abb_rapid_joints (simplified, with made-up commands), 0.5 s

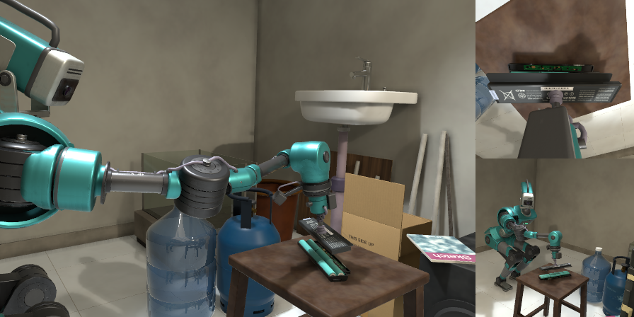R joints 128 24 -66 44 62 -90 27, 751 -300 534, 16 -7 -98, -18 -98 4, 0. Torso joints 12. Camera 79 -893 836, 58 80 -15, 81 -58 2
MoveAbsJ [128.3,23.5,-65.7,44.2,62.4,-90.1,27.3], v10, fine, tool0;
g_MoveTo 0.0;
Set_torso [11.6];

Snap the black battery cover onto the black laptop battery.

MoveAbsJ [128.3,23.5,-65.7,44.2,62.5,-90.1,27.3], v10, fine, tool0;
